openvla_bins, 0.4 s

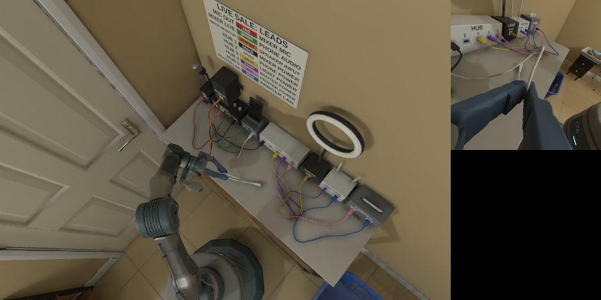R 1 117 1169, 90 39 21, -31 90 -32, 2. Base. Camera 2046, -14 -37 -92

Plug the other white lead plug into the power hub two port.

117 133 151 127 127 124 65 128 128 128
